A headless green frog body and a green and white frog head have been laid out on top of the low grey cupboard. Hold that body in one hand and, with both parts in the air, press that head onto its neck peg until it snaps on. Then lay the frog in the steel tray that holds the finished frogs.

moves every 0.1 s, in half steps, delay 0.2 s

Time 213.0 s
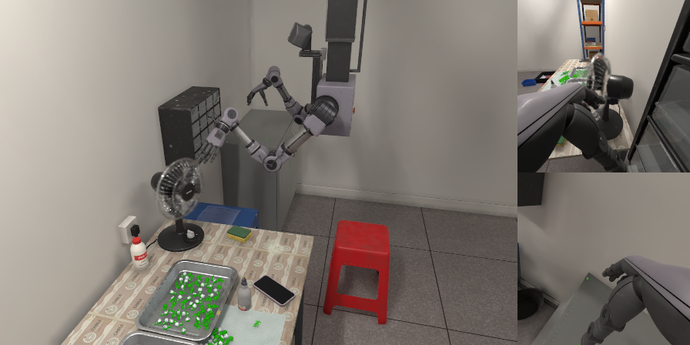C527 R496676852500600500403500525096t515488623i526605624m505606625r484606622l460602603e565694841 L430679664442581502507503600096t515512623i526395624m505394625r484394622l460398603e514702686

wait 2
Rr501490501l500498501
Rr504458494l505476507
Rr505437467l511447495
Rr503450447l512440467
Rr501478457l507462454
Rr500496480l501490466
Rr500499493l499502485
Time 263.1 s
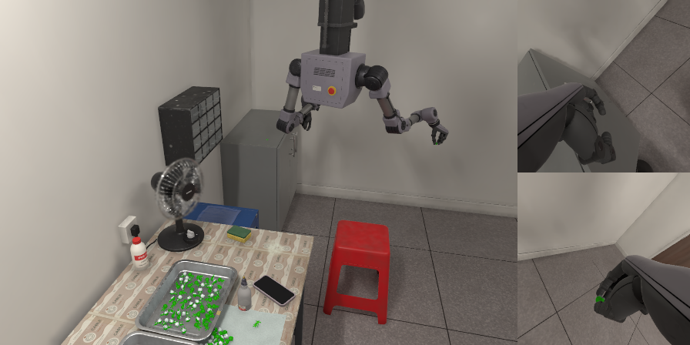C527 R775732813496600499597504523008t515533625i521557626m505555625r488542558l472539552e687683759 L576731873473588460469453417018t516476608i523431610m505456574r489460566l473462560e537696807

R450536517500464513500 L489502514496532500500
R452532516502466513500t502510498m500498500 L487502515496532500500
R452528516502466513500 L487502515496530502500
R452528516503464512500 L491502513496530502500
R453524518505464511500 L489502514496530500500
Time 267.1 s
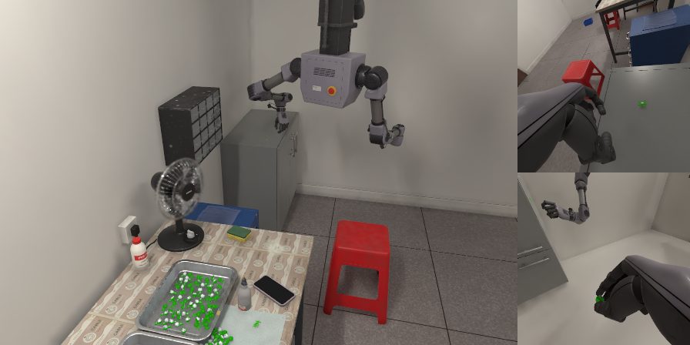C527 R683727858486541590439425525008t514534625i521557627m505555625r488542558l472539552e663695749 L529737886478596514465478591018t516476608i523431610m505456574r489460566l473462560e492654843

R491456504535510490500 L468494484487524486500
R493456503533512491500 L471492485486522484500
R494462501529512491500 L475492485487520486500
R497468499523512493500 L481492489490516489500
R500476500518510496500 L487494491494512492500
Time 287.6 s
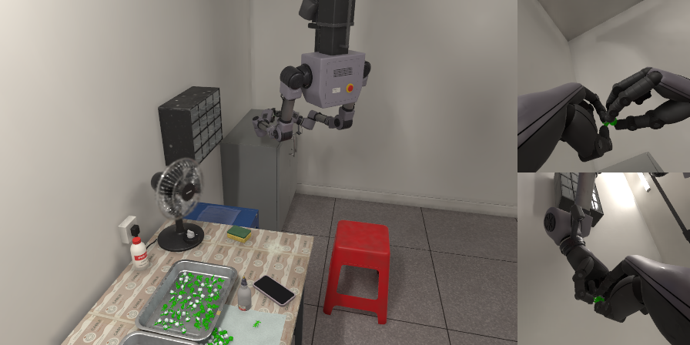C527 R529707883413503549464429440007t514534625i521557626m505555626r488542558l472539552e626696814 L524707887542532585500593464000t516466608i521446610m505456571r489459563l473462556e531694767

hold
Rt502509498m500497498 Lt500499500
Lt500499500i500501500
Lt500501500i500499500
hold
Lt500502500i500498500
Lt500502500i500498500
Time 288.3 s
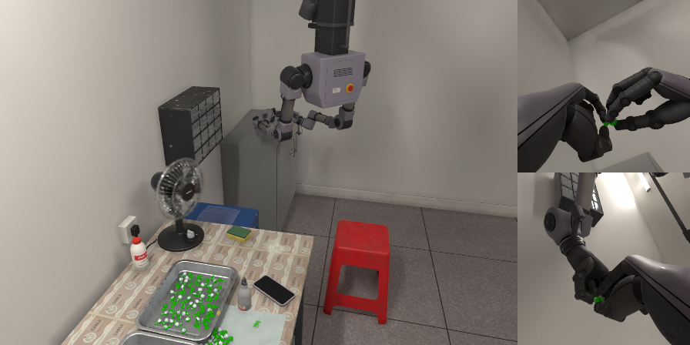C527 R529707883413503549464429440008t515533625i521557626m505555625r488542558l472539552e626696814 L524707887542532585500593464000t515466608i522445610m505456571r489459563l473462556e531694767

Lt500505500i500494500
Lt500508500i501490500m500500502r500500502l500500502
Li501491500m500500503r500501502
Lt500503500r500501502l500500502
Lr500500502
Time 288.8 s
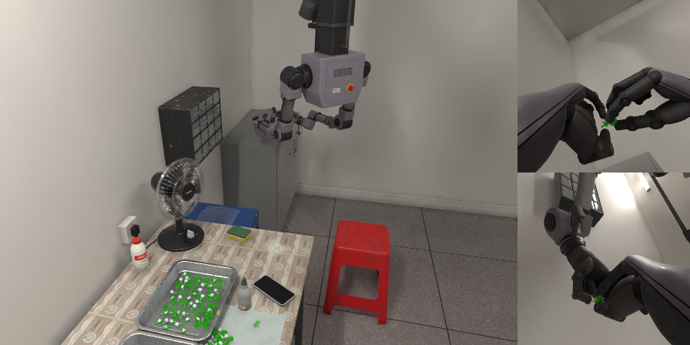C527 R529707883413503549464429440008t515533625i521557626m505555625r488542558l472539552e626696814 L524707887542532585500593464011t515473608i522437610m505456572r489459564l473462557e531694767

Lt500499500m500500501r500500501l500500501
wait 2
L498498496
L496496491
L493496486
L492496484
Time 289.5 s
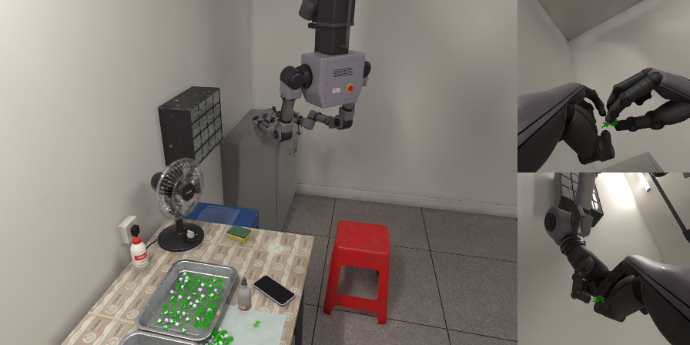C527 R529707883413503549464429440008t515533625i521557626m505555625r488542558l472539552e626696814 L524707887542532585500593464014t515474608i523433610m505456574r489460566l473462559e531694767

L490492478
L488490475
L487490473
L489492476
L494494487
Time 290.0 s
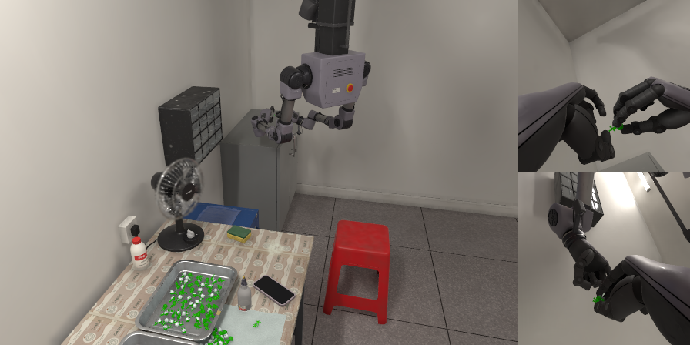C527 R529707883413503549464429440008t515533625i521557626m505555625r488542558l472539552e626696814 L521705881542533585500593464014t515474608i523433610m505456574r489460566l473462559e530696762

hold
hold
hold
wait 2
R500492500e500492500 L500492500e500492500
R500478500e500478500 L500478500e500478500
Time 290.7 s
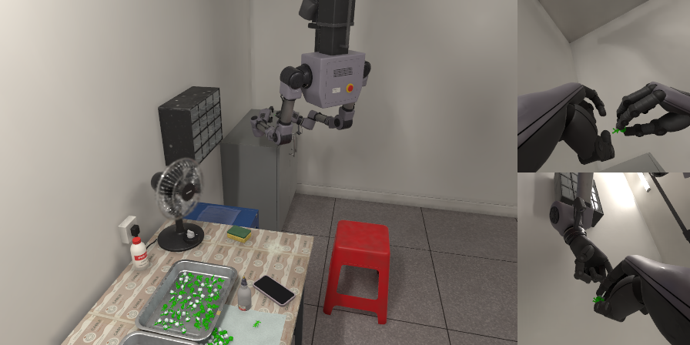C527 R529707883413503549464429440008t515533625i521557626m505555625r488542558l472539552e626696814 L520704879542532585500593464014t515474608i523433610m505456574r489460566l473462559e530696758

R498462501e499464498 L500464500e500464500
R498450501e501458497 L500452500e502458499
R500450500e500458496 L500448500e502458499
R502454499e501460497 L500452500e500458500
R500458500e500460500 L500460500e500458500
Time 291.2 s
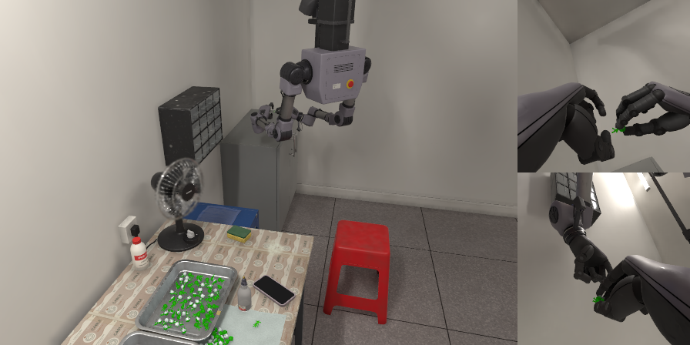C527 R529699883413503549464429440008t515533625i521557626m505555625r488542558l472539552e626689814 L520696879542532585500593464014t515474608i523433610m505456574r489460566l473462559e530690758

R500460500e500460500 L500460500e500460500
R500460500e500460500 L500458500e500460500
R500462500e500460500 L500462500e498460501
R500462500e500458500 L500462500e498458501
R500468500e499458503 L500468500e498458501
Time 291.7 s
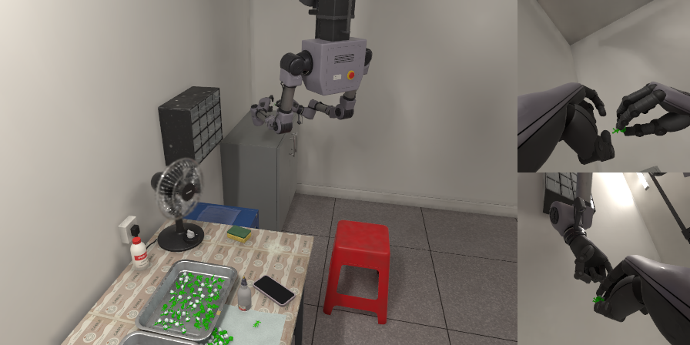C527 R529687883413503549464429440008t515533625i521557626m505555625r488542558l472539552e626678814 L520684879542532585500593464014t515474608i523433610m505456574r489460566l473462559e530679758

R500478500e498464505 L500478500e496464502
hold
hold
hold
Rt502510497i500494498m500498499
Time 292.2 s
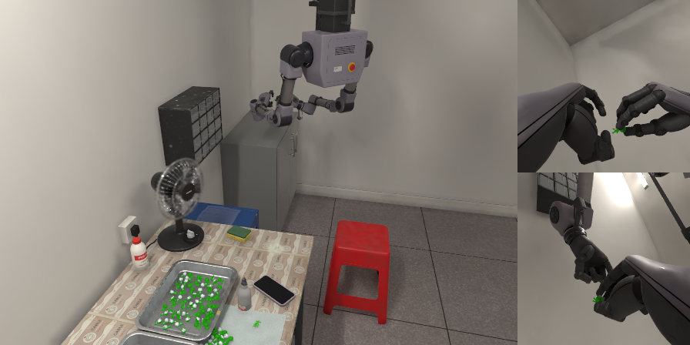C527 R529680883413503549464429440008t515533625i521557626m505555625r488542558l472539552e626669814 L520677879542532585500593464014t515474608i523433610m505456574r489460566l473462559e530669758

hold
B499501501
B494503506
B487505513
B479508520
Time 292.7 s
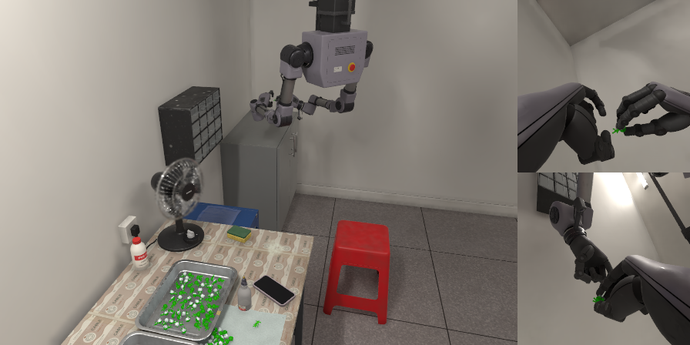C527 R529680882413503549464429439007t515534625i521557626m505555625r488542558l472539552e626669814 L520677879542532585500593464014t515474608i523433610m505456574r489460566l473462559e529670758

B472512527
B465515534
B459517539
B453518545
B447520550
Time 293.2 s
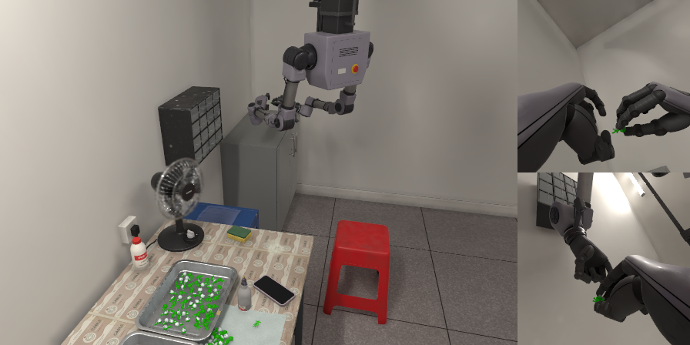C527 R521680863409503541469429437007t515534625i521557626m505555625r488542558l472539552e623669803 L512677859534532588503593465014t515474608i523433610m505456574r489460566l473462559e532670739

L501502497 B443522554
B439523558
B438523560
B436524562
B435525562
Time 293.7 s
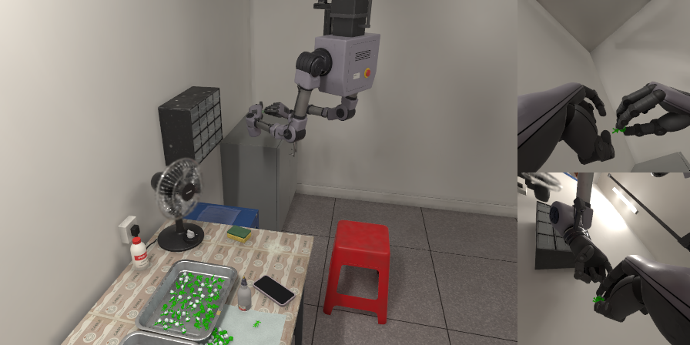C527 R508680816403503523482429432007t515534625i521557626m505555625r488542558l472539552e620669777 L500677810517533593510593466014t515474608i523433610m505456574r489460566l473462559e543670697

B433525564
B433525564
B435524563
B437524560
B442522555
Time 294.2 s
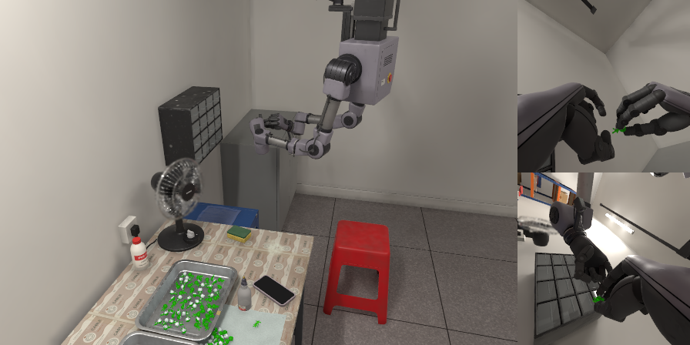C527 R505680757400503499498429430007t515534625i521557626m505555625r488542558l472539552e623669746 L499678749494533594518593469014t515474608i523433610m505456574r489460566l473462559e567670649

B446521552
B450520549
B456518543
B462515537
B467513532
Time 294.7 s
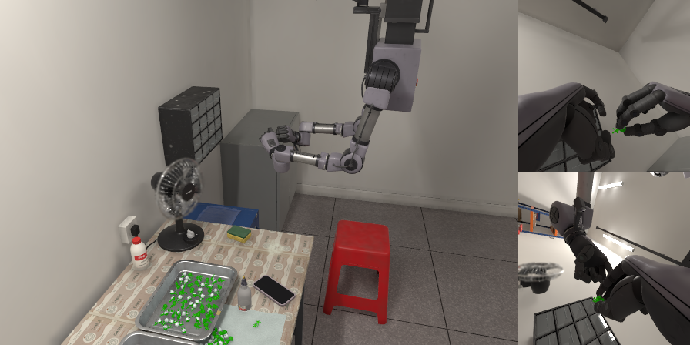C527 R515680705402503479513429431007t515534625i521557626m505555625r488542558l472539552e632669719 L510678696475533591524593473014t515474608i523433610m505456574r489460566l473462559e597670613

B474510525
B482508518
B489505511
B496503505
B504504505
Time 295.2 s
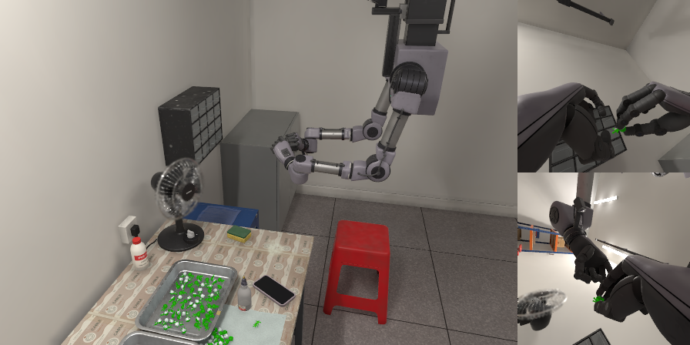C527 R524680679405503468521429433007t515534625i521557626m505555625r488542558l472539552e639669706 L520678670465532588527593476014t515474608i523433610m505456574r489460566l473462559e616670597

B508506507
B507506507
hold
B501501502
B501501502
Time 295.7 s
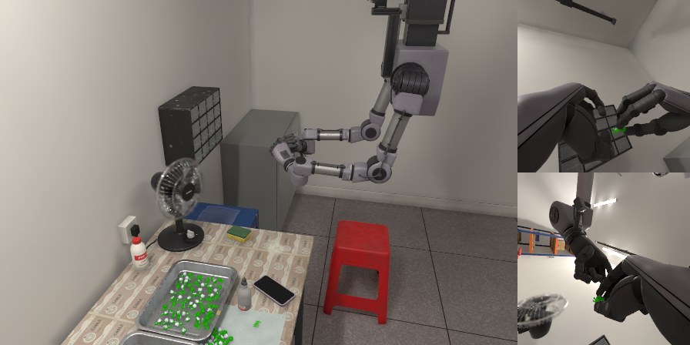C527 R521680674406503465522429433007t515534625i521557626m505555625r488542558l472539552e636669704 L517677665462532587527593477014t515474608i523433610m505456574r489460566l473462559e616670594

B502502502
B503503503
B504503504
B504504505
B505504506
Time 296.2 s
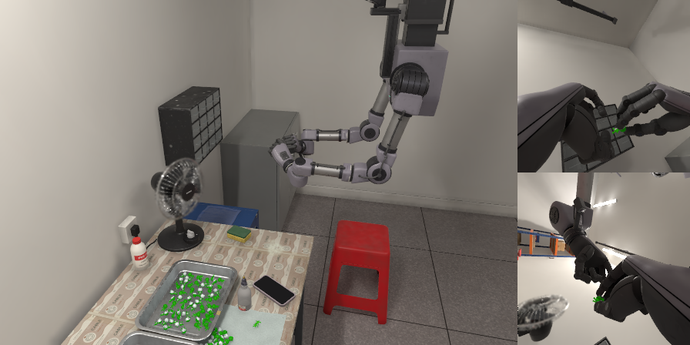C527 R520680672407503465523429433007t515534625i521557626m505555625r488542558l472539552e634669703 L516677663462532587527593477014t515474608i523433610m505456574r489460566l473462559e615670593

B506505506
B506505507
B507506507
B507506508
B507507508
